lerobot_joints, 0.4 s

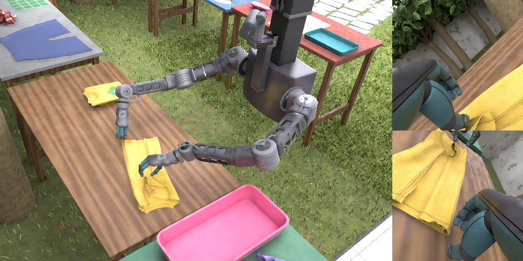R joints 49 34 -29 59 74 -74 -67, 676 -324 50, 13 -6 -99, 41 91 0, 36, tips 15 21 124, 21 72 125, 4 72 125, -12 73 122. L joints 81 25 -105 83 12 -36 85, 696 11 80, 42 -14 -89, -83 35 -45, 36, tips 15 -21 124, 21 -72 125, 4 -72 125, -12 -73 121. Torso joints 291. Base. Camera 1201 1122 1335, -43 -64 -63, -85 52 6
{"right_j1.pos": 49.2, "right_j2.pos": 33.5, "right_j3.pos": -29.4, "right_j4.pos": 58.7, "right_j5.pos": 73.6, "right_j6.pos": -73.8, "right_j7.pos": -67.4, "right_grip.pos": 38, "right_thumb_x.pos": 15.1, "right_thumb_y.pos": 21.2, "right_thumb_z.pos": 124.4, "right_index_x.pos": 20.9, "right_index_y.pos": 72.4, "right_index_z.pos": 125.2, "right_middle_x.pos": 4.0, "right_middle_y.pos": 72.3, "right_middle_z.pos": 125.1, "right_ring_x.pos": -12.4, "right_ring_y.pos": 73.1, "right_ring_z.pos": 122.1, "left_j1.pos": 80.9, "left_j2.pos": 25.3, "left_j3.pos": -104.8, "left_j4.pos": 83.1, "left_j5.pos": 12.3, "left_j6.pos": -36.5, "left_j7.pos": 85.2, "left_grip.pos": 37, "left_thumb_x.pos": 15.3, "left_thumb_y.pos": -21.4, "left_thumb_z.pos": 124.4, "left_index_x.pos": 21.0, "left_index_y.pos": -72.4, "left_index_z.pos": 125.5, "left_middle_x.pos": 4.3, "left_middle_y.pos": -72.0, "left_middle_z.pos": 125.3, "left_ring_x.pos": -12.4, "left_ring_y.pos": -72.7, "left_ring_z.pos": 121.5, "t1.pos": 290.6, "forward.pos": 0.0, "left.pos": 0.0, "turn_left.pos": 0.0}

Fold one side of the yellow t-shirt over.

{"right_j1.pos": 48.0, "right_j2.pos": 33.6, "right_j3.pos": -29.7, "right_j4.pos": 61.9, "right_j5.pos": 72.2, "right_j6.pos": -72.6, "right_j7.pos": -63.1, "right_grip.pos": 38, "right_thumb_x.pos": 15.2, "right_thumb_y.pos": 21.1, "right_thumb_z.pos": 124.3, "right_index_x.pos": 20.8, "right_index_y.pos": 72.5, "right_index_z.pos": 125.2, "right_middle_x.pos": 4.1, "right_middle_y.pos": 72.4, "right_middle_z.pos": 125.0, "right_ring_x.pos": -12.4, "right_ring_y.pos": 73.2, "right_ring_z.pos": 122.0, "left_j1.pos": 90.3, "left_j2.pos": 20.7, "left_j3.pos": -113.1, "left_j4.pos": 83.7, "left_j5.pos": 29.4, "left_j6.pos": -27.5, "left_j7.pos": 73.3, "left_grip.pos": 38, "left_thumb_x.pos": 15.1, "left_thumb_y.pos": -20.9, "left_thumb_z.pos": 124.4, "left_index_x.pos": 20.9, "left_index_y.pos": -72.4, "left_index_z.pos": 125.5, "left_middle_x.pos": 4.3, "left_middle_y.pos": -72.1, "left_middle_z.pos": 125.3, "left_ring_x.pos": -12.4, "left_ring_y.pos": -72.7, "left_ring_z.pos": 121.5, "t1.pos": 290.8, "forward.pos": 0.0, "left.pos": 0.0, "turn_left.pos": 0.0}
